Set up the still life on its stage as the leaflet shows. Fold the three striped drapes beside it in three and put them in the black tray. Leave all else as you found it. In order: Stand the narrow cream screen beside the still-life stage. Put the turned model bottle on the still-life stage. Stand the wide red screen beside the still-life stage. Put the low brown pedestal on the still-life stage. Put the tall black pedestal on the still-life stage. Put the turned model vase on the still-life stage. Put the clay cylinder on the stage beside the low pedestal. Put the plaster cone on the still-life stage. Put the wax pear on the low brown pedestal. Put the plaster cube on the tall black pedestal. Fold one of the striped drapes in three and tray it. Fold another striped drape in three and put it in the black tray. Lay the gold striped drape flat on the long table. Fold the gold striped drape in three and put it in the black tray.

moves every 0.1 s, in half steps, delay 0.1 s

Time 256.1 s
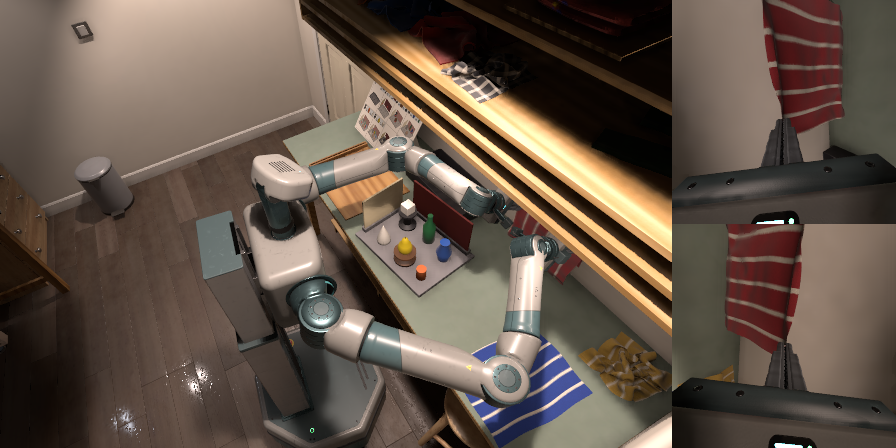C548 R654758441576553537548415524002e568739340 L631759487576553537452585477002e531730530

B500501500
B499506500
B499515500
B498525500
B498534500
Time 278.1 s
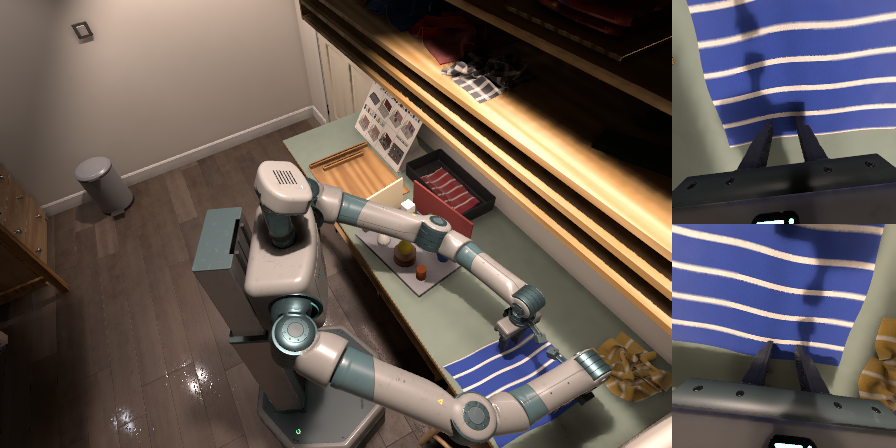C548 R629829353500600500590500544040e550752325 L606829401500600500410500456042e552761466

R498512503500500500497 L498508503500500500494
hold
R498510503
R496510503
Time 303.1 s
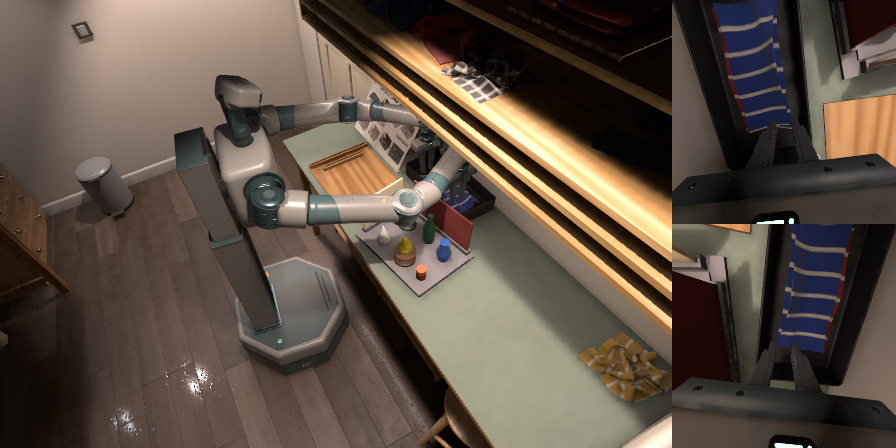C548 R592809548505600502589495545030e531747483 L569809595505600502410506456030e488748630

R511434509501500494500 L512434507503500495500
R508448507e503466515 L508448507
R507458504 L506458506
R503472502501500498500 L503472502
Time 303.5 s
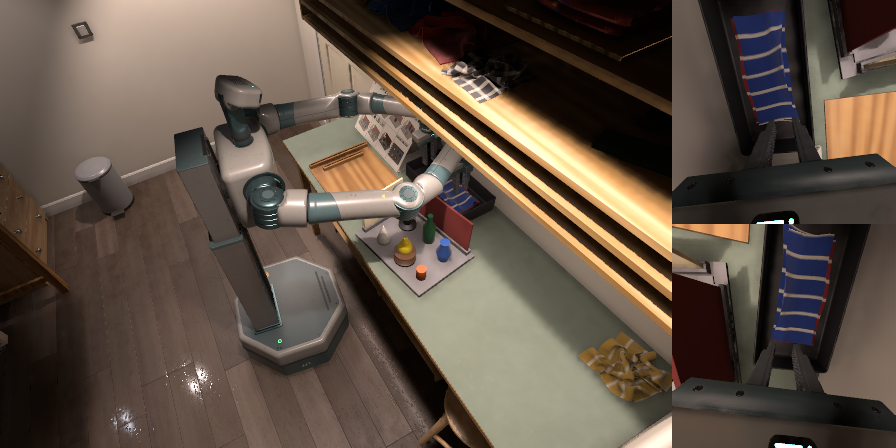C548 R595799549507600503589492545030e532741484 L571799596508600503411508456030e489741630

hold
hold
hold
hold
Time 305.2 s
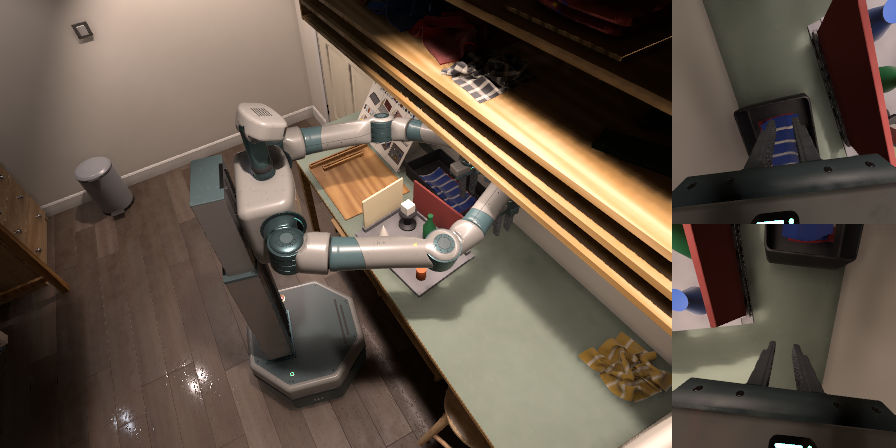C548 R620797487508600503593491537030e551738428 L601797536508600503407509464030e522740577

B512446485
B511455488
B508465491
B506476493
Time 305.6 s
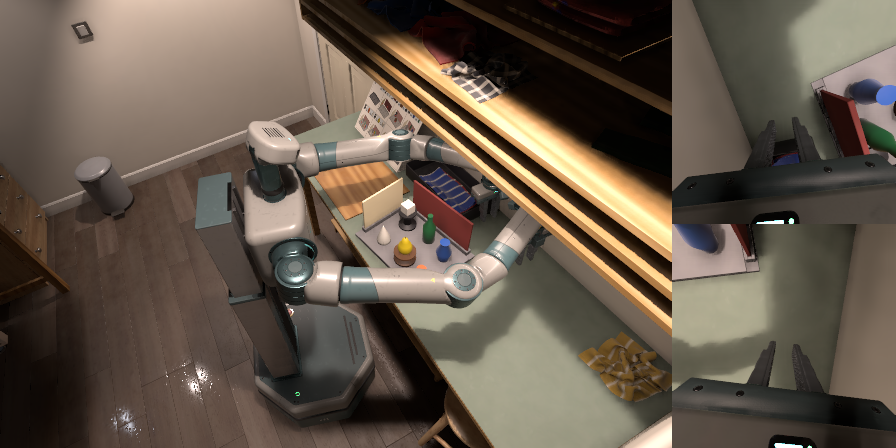C548 R629797456508600503594491532030e558738401 L612797506508600503406509468030e535739551

B503488496
B501491497
B500481494
B500465489
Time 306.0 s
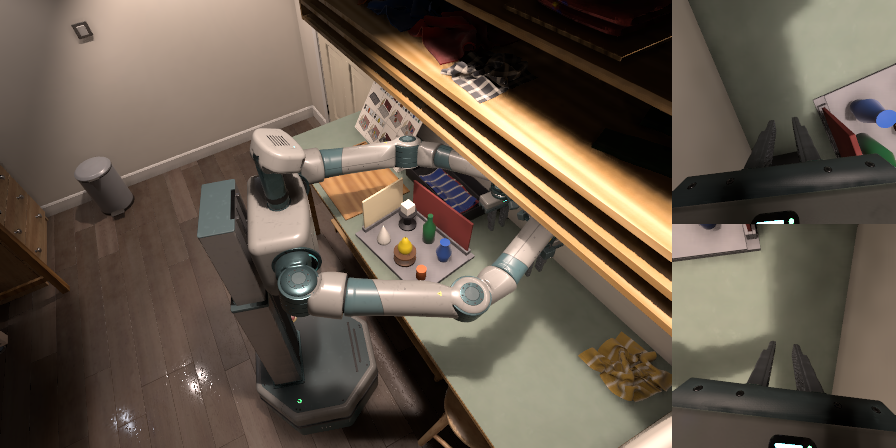C548 R632797448508600503595491531030e560738392 L615797497508600502405509469030e539740543

B500452485
B500444482
B500444482
B500452484
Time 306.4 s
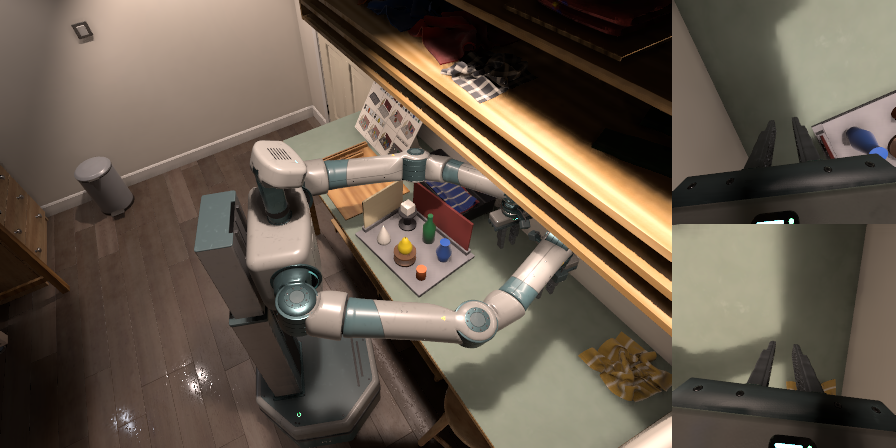C548 R634797422508600502596491527030e559738370 L619797472508600502404508473030e545739520

B500466489
B500483494
hold
hold
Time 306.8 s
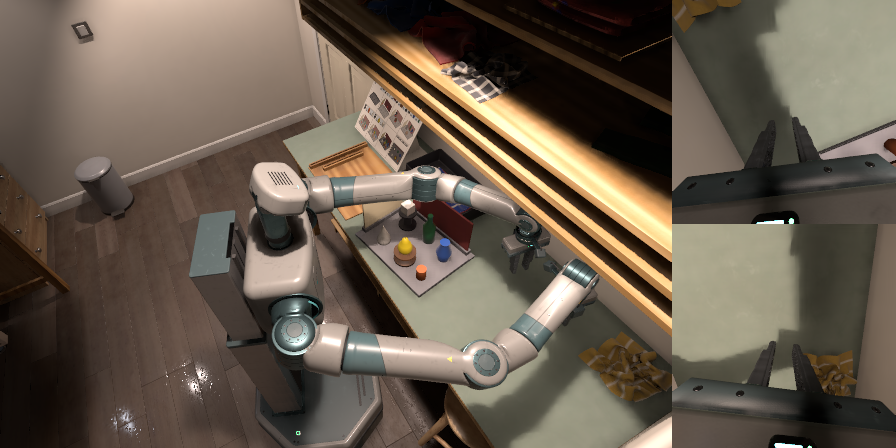C548 R635797399509600503597491524030e559738351 L622797450508600503403509476030e549739502

hold
hold
hold
hold
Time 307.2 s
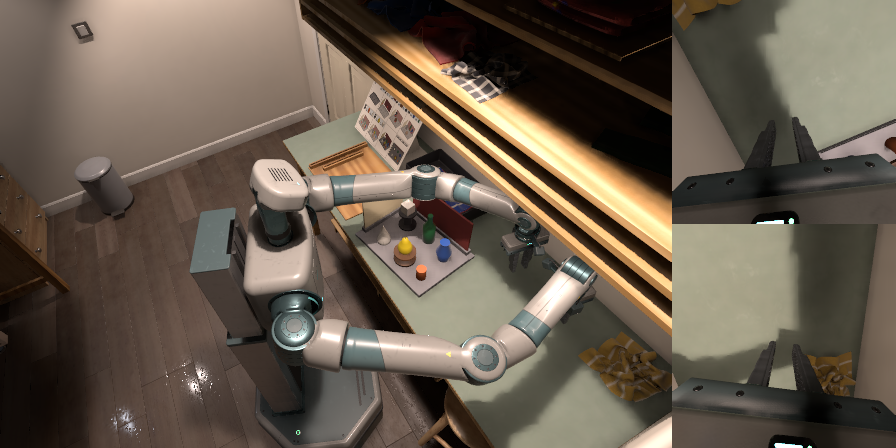C548 R635797401509600502597491524030e559738351 L622797452508600502403509476030e549740502

hold
hold
R504502497499500497500
R511508492501502494496
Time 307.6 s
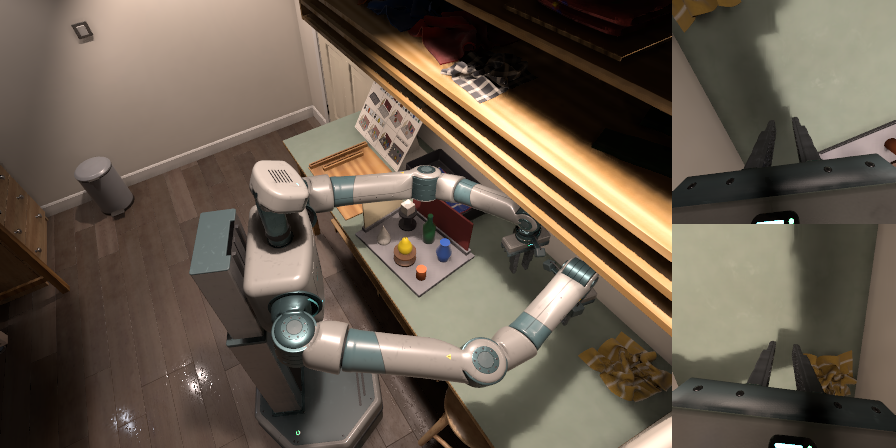C548 R635797400509600502597491524030e559738351 L622797451508600502403509476030e549739502

R526518487502502488500
R538526482504504481495
R551536478505504475500
R563544474507506472495
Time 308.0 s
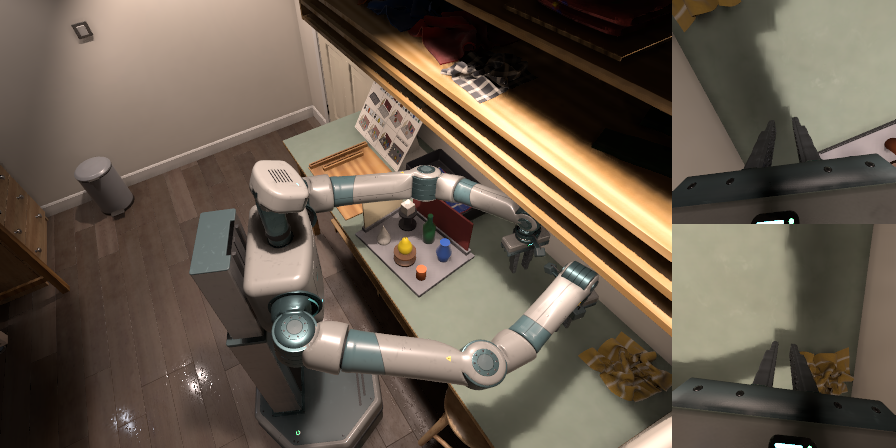C548 R638799399513599503596486523021e558740349 L622797451508600502403509476030e549739502

R570548470506506469500
R573550468507506467494
R573548468508506465500
R572550470508506465500
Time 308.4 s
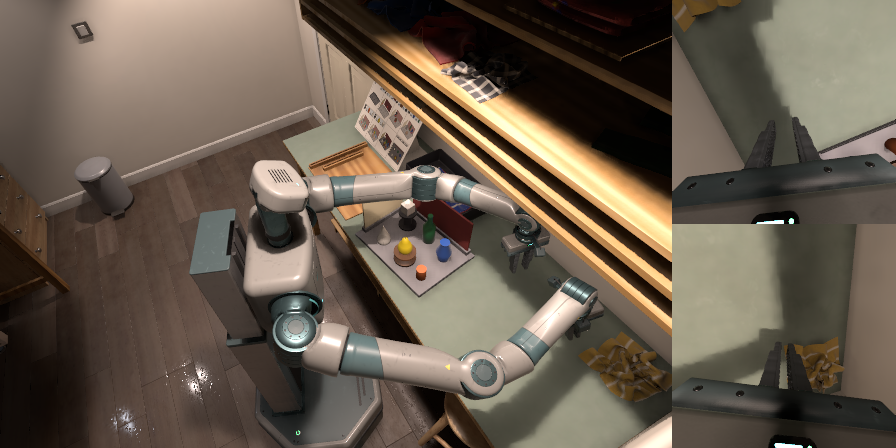C548 R649807394528596505594471519010e557745346 L622797451508600502403509476030e549740502

R567556471507506467500
R561562473506506469497
R548564479506504473500
R534560485503504479500
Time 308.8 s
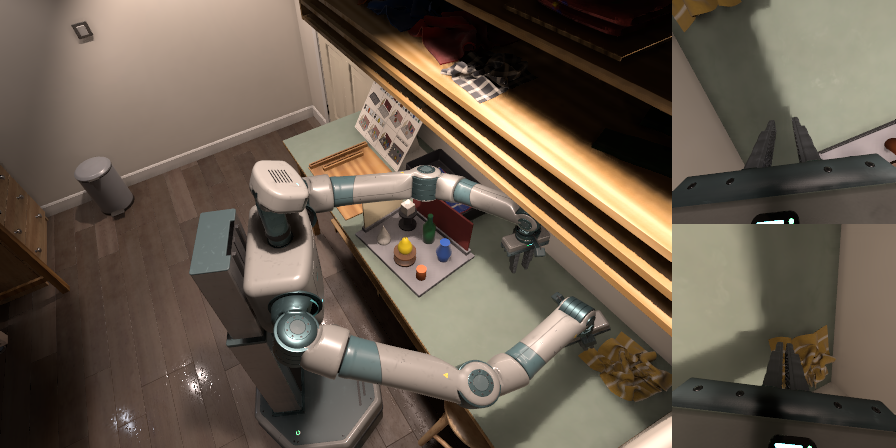C548 R660815390544589507588455515005e555753343 L622797451508600502403509476030e549740502

R521548491502502485500
R512534495501502489500
R505520498
hold
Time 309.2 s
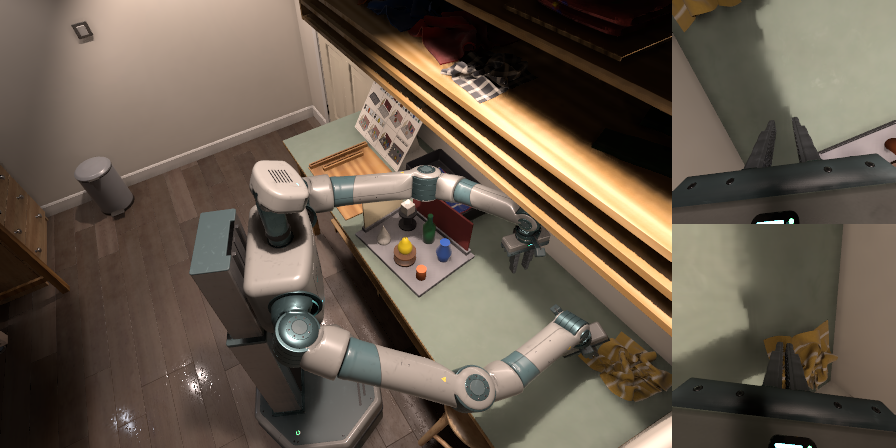C548 R665824388553585508584447513005e553759343 L622797451508600502403509476030e549739502

hold
hold
hold
R497500501
R497502501
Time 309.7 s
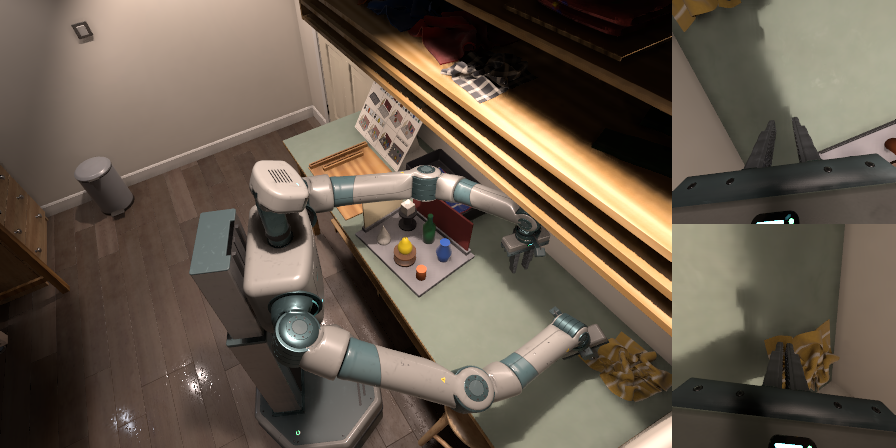C548 R665826387554584508583446512005e553760343 L622797451508600502403509476030e549739502

R497506501
R497508501
R497508501
R497508501
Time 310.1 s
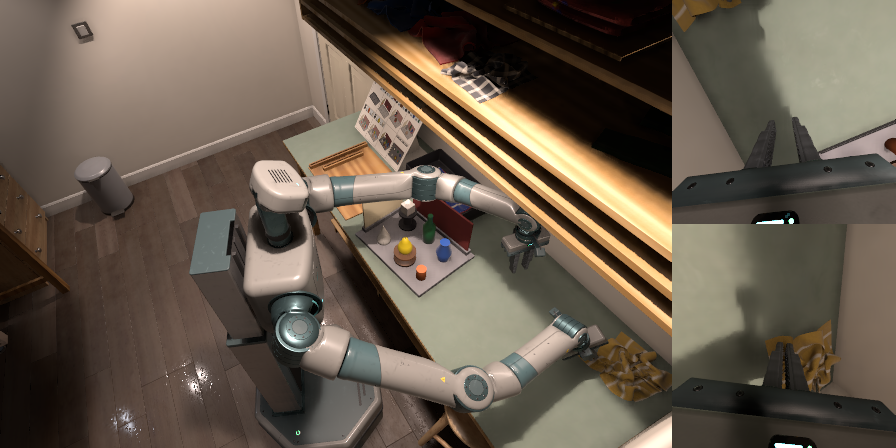C548 R665827387554584508583446512005e553760344 L622797451508600502403509476030e549739502

R497508501500500500497
R497512501
R499510502500500500507
R497510501
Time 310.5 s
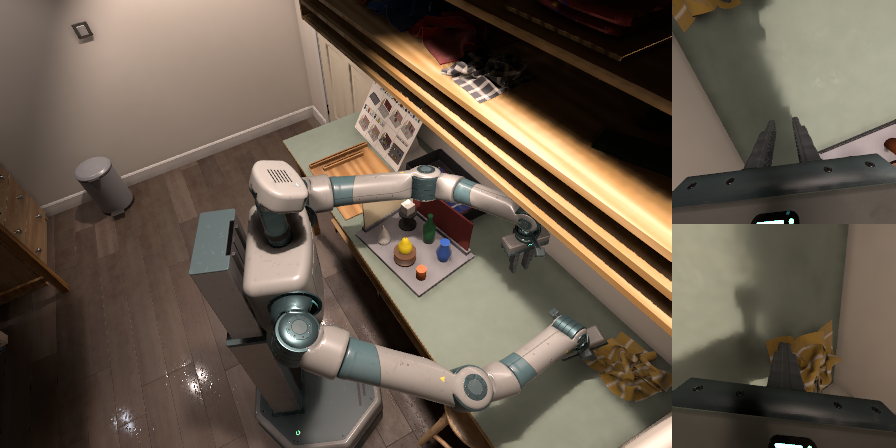C548 R666828387554584508583445512000e553761344 L622797451508600502403509476030e549739502

R493512501
R486512504
R475510509498500503500
R457512515
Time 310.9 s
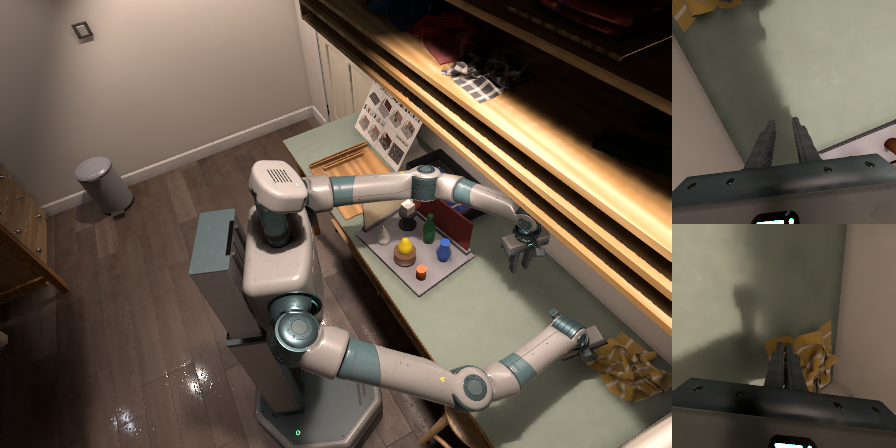C548 R666827387555583508582445512002e553761344 L622797451508600502403509476030e549740502

R440512521498500508500
R427512528500500509500
R418514532499500511500
R412514533499500511500
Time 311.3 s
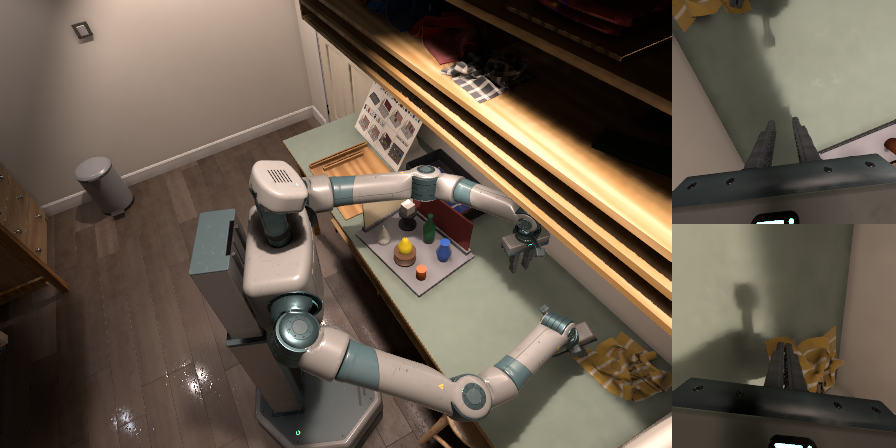C548 R658827391553584508583446512003e551762339 L622797451508600502403509476030e549740502

R410514534499500511500
R408514533499500511500
R409514536499500511500
R410514534498500512500
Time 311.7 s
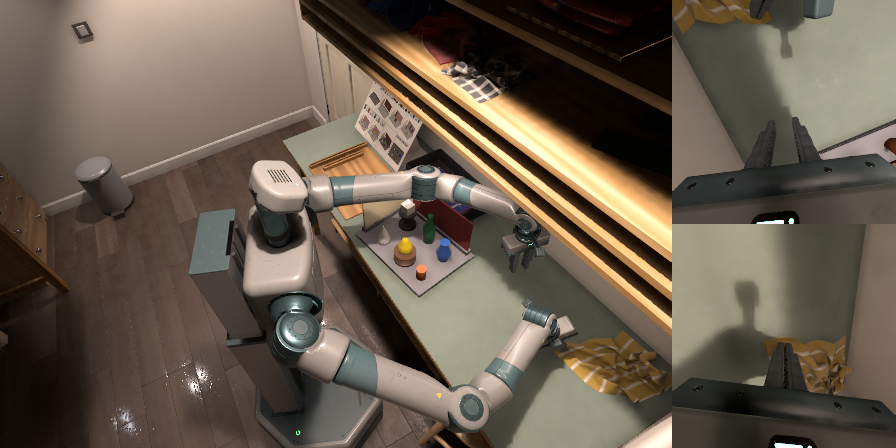C548 R645827396551586507585449512002e549764334 L622797451508600502403509476030e549740502

R410512534498498512500
R409512536498498512500
R407512535499498511500
R408512533499500511500
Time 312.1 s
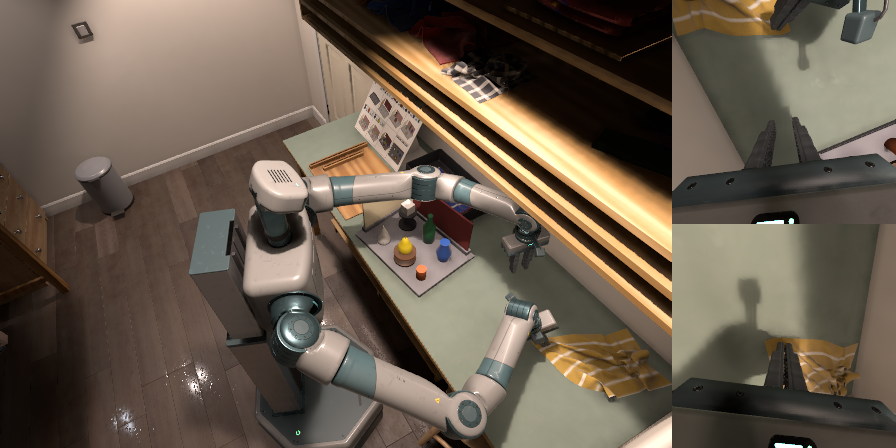C548 R633828401547588507587452513003e547766331 L622797451508600502403509476030e549740502

R408510533499500511500
R410510534498500512500
R410508534
R411508535499500511500
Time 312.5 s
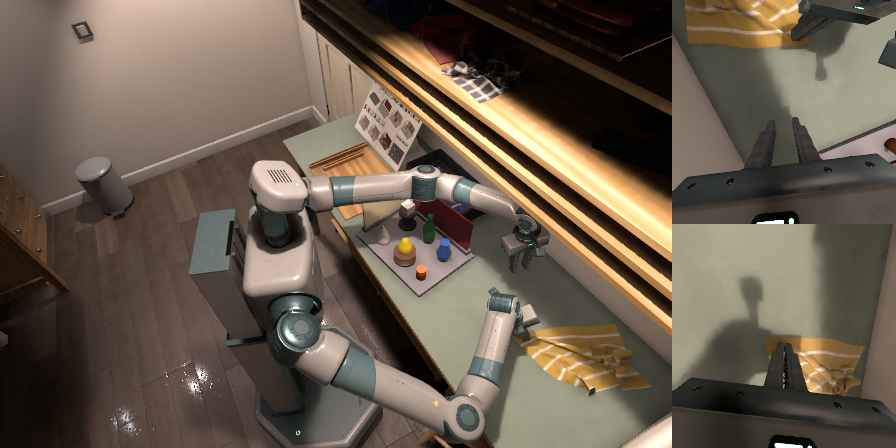C548 R620828406544590506589456513003e546768329 L622797451508600502403509476030e549740502

R410506534499500511500
R410506534499500511500
R411506535499500511500
R411504535499498511500
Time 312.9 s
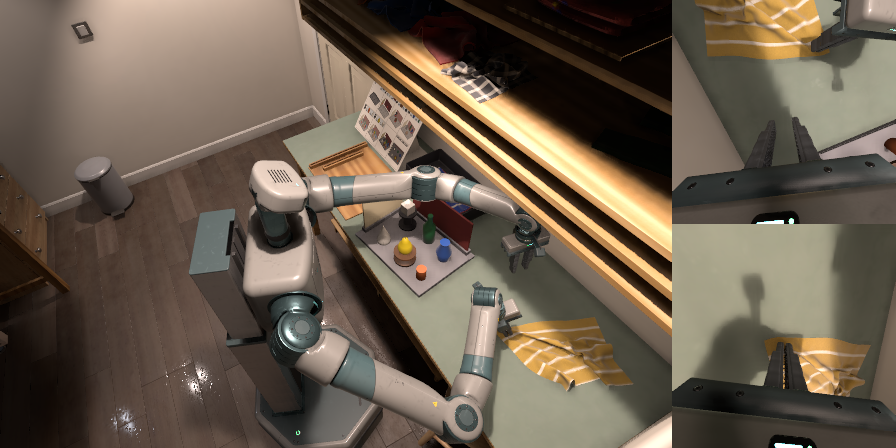C548 R607828411540591506590459513003e545770330 L622797451508600502403509476030e549740502

R411504535499498511500 L497498501
R411502535497500510500
R412502533497500510500
R412500533498500508500
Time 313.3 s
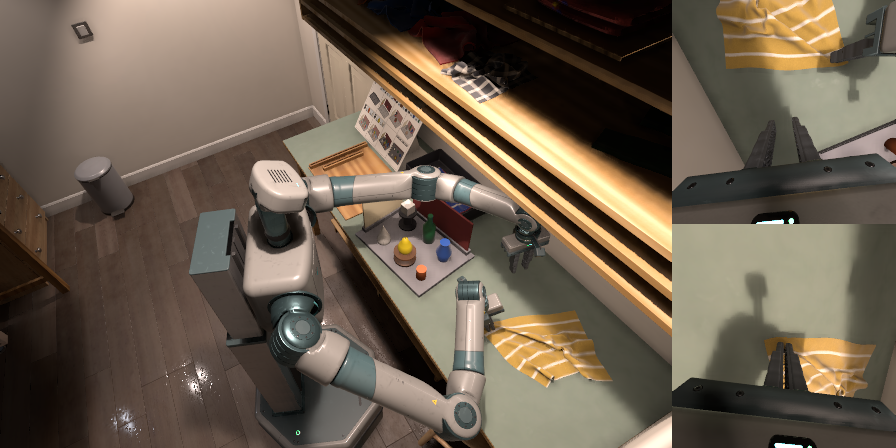C548 R594828416536593505592463514003e545772332 L622797451508600502403509476030e549740502

R412500533500500509500
R412500533500500509500
R418502532
R426504530498500508500
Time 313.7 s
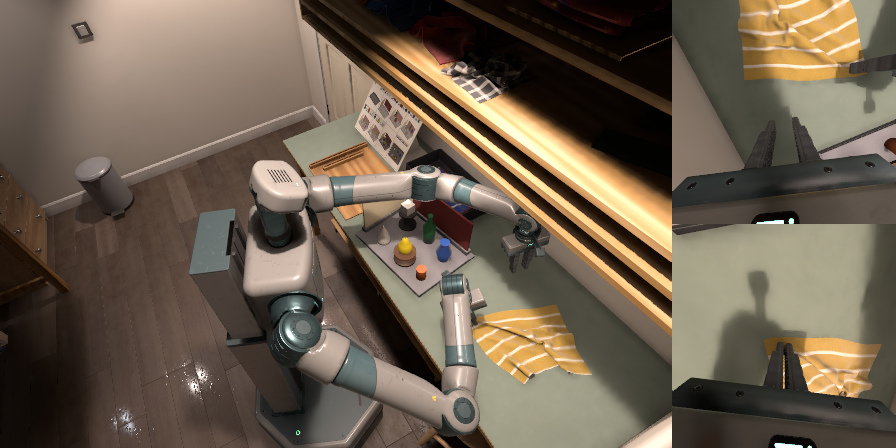C548 R581828421532595505594467514004e545775335 L622797451508600502403509476030e549740502

R439508523
R452510516
R466512511
hold
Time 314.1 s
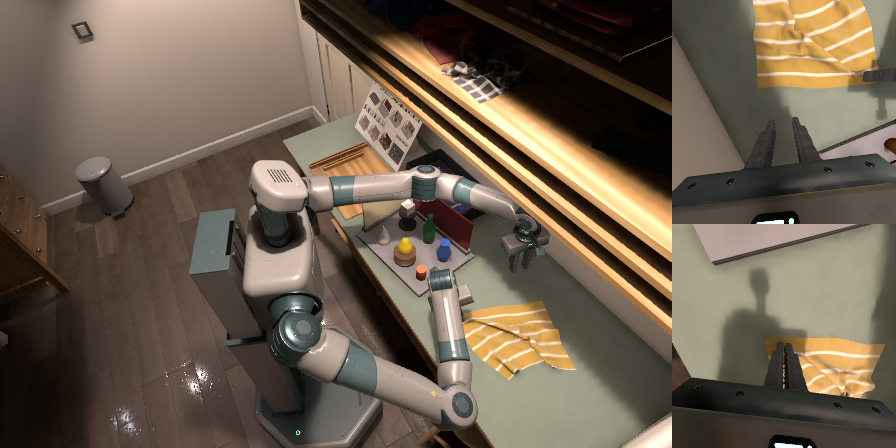C548 R573828425531595504594469514003e545777339 L622797451508600502403509476030e549739502

R486512504
hold
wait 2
R493506501500498504500 L503500495501502498500
R493498496 L508502486500506496497
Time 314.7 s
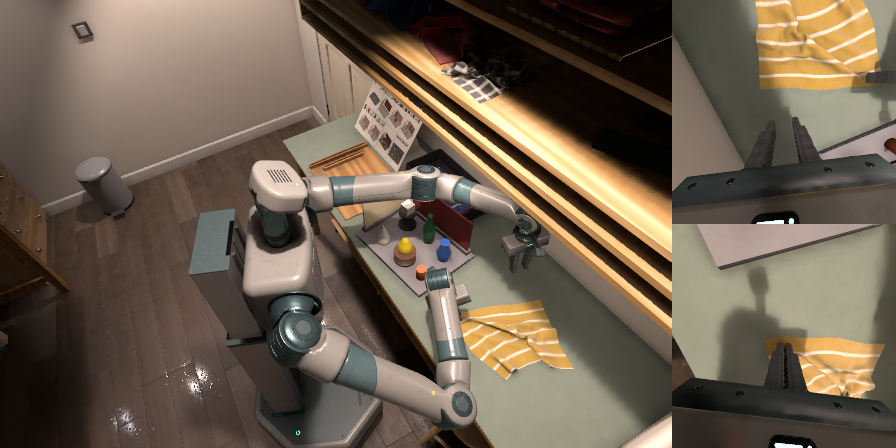C548 R572828425531595504594469514002e545778339 L622797451508600502403509476030e549740502

R494486490501496503500 L517504473500510491500
R497474480501496498500 L525508459501514489495
R504460468501494494500 L534510443502518485500
R510456458502494492500 L543514432503522483496
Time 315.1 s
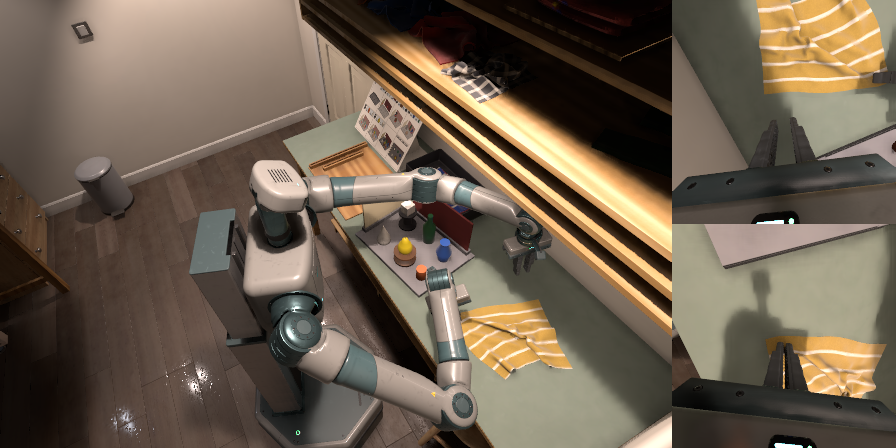C548 R571827424529595505594470515004e544777338 L624798448512599502403512480023e549740499

R517462445502492492500 L548516426503524479500
R520472440503492490500 L549518425501526478496
R525480436501490489500 L546518423501526478500
R525486436502490488500 L542518421499526477500
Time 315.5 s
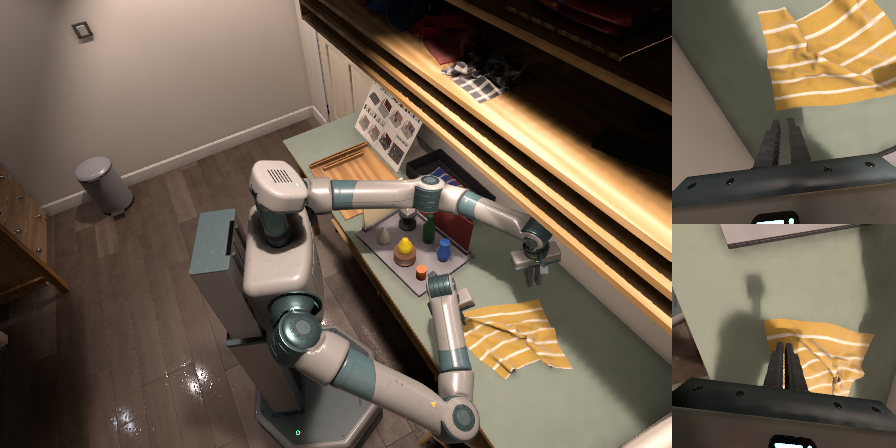C548 R573821417533594507592466518004e543773329 L632800437521598501402521493015e550740489

R527488435502490488500 L536520419499524477500
R527490435502492488500 L532522419498524476496
R531492437502492488500 L525524420496524475500
R533496438503492490500 L520526419496524475500
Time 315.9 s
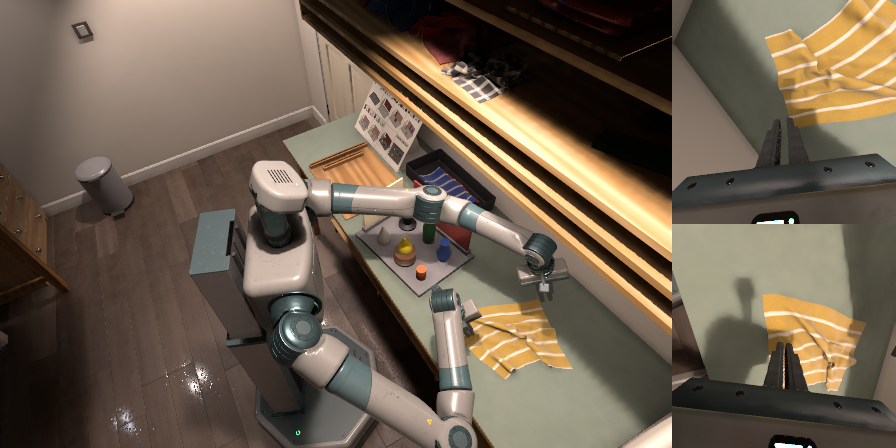C548 R577819406539592510589460522004e539770317 L638804424532595497405532506011e550743480

R536498440503492490500 L518526419494524474500e493528471
R538500441502492492500 L518524419494524474500e495522468
R540500442502492492500 L517524418493524475500e493526464
R541502443502492492500 L517524418495524476497
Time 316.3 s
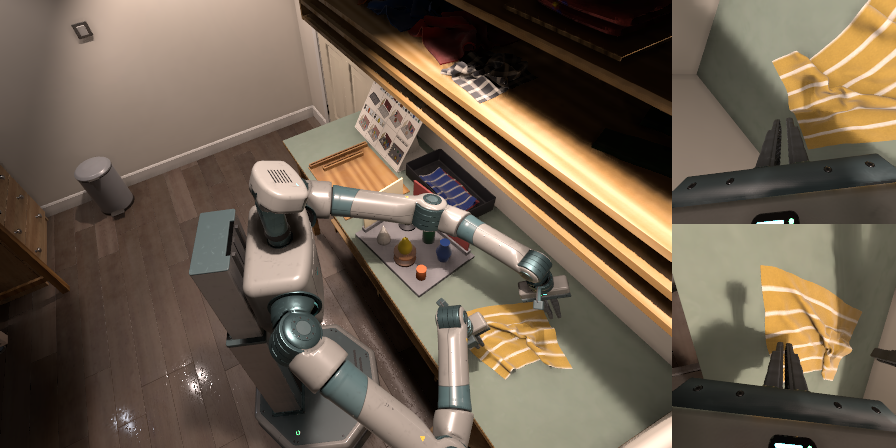C548 R583819397543589513586455526004e533768306 L642808411544590490412545517011e549747476

R543504444502492492500 L514528418495524476500
R542506446502494492500 L513532420495524476500
R543514448502494492500 L506544423493522475500
R540522454502496492500 L501550429492518477500
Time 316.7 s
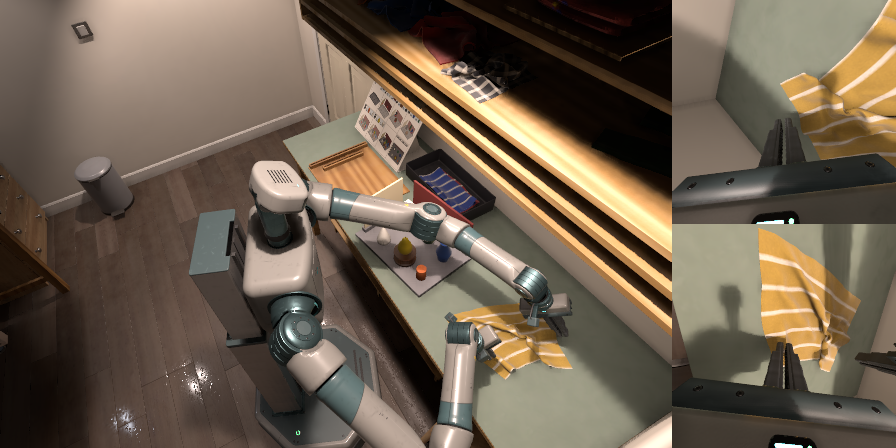C548 R590820388546587516583451529004e527765298 L644813398552583482421555526006e547751470

R534532464504496493500 L495554440492516482500
R528534475 L492550452494512485500
R520530484502498497500 L492542466495510488500
R511524492 L490530476
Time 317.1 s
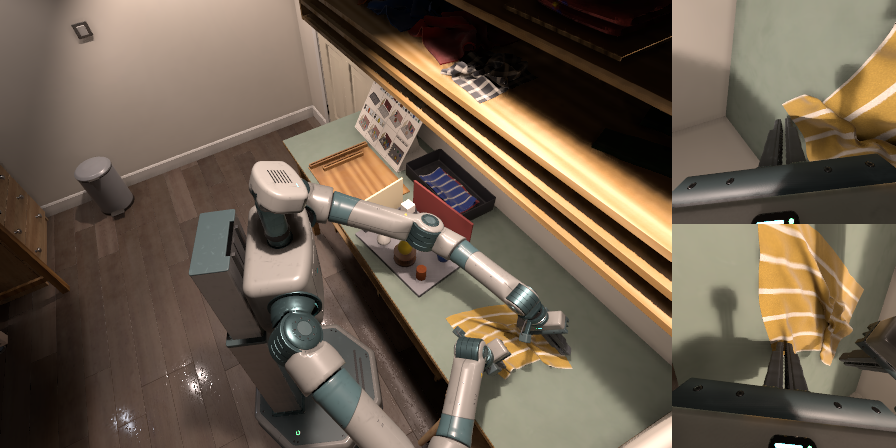C548 R596824381548585519580448530004e523766294 L645821388558577474430564531006e545758465

R505514496499500497500
L496506495
R500502500
hold
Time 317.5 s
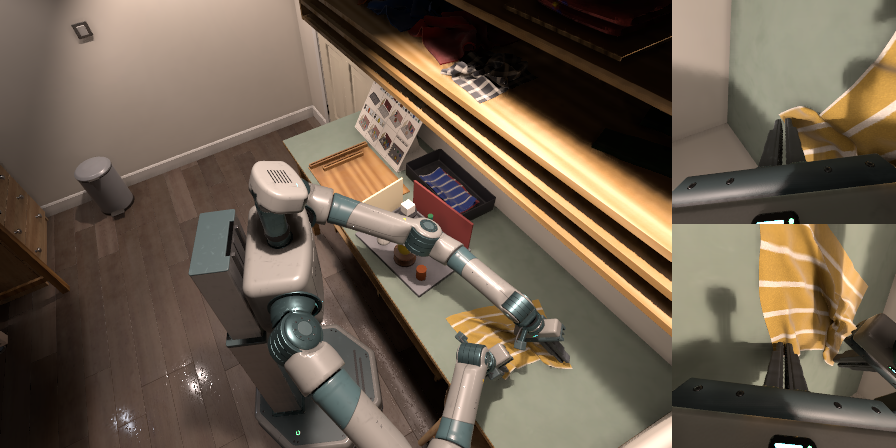C548 R597827380549585519579447530004e522767293 L644825385560574471433567532006e543761464

hold
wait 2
L499500502
R499504502 L500502500
L503502499
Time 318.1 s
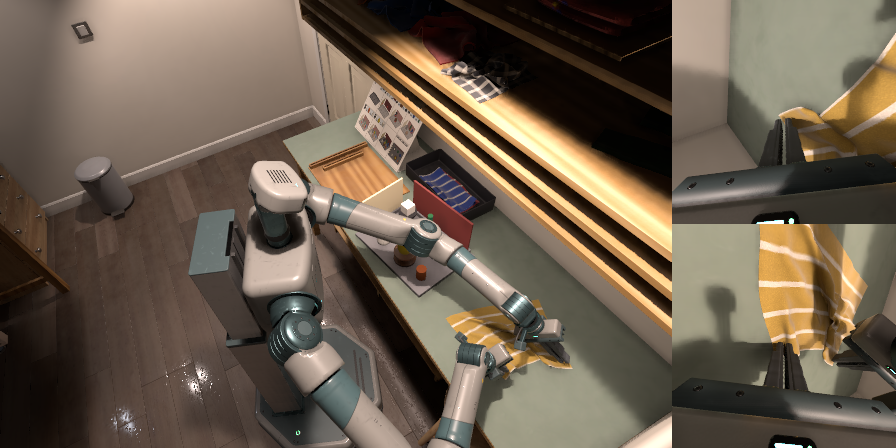C548 R597827380550585519579447530004e522767293 L644826385560574471433567532006e543762463

L501502498
L503502499
L503504499
L503504499
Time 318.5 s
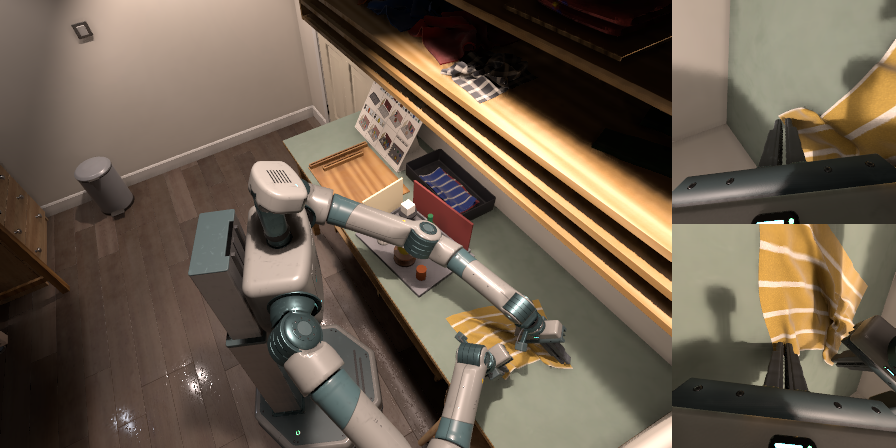C548 R597827380550585519579447530003e522767294 L645826384560574471433567532006e543762461

L502504501
L502504501
L502506501
hold
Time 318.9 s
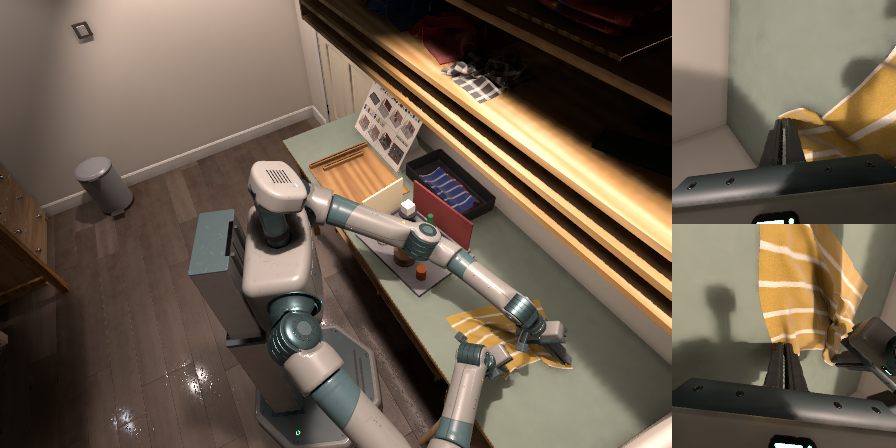C548 R597827380550585519579447530003e522767294 L645827384560574471433567532006e542762460

R497504501499500502500
R496506500
R489506496497500505500
R481508494498500508500
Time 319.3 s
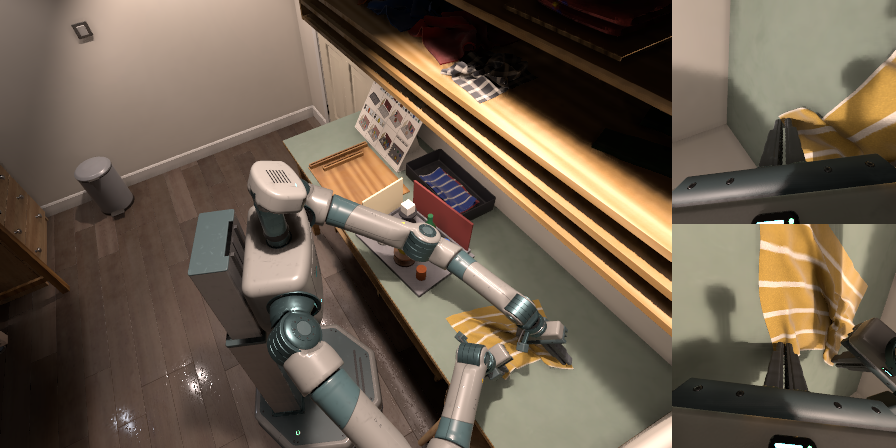C548 R597827380550585519579447530003e522767294 L646827384560574471433567532006e542761459

R470512488496500511500 L498504503
R463514484495500513500
R457518483494500515500
R452522480493500517500 L499506502
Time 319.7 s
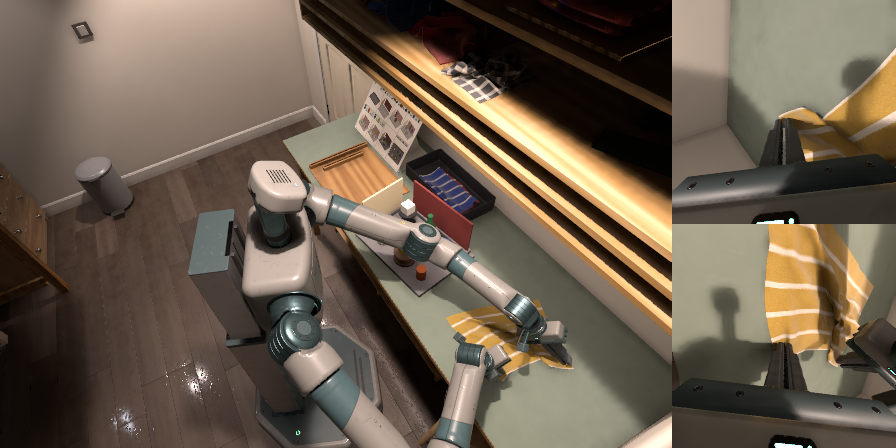C548 R594828378546587518581450531002e521766293 L646827384560574471433567532006e542761459

R450524479492500518500
R447526477493500521500
R447528477493500521500
R443530475492500523500
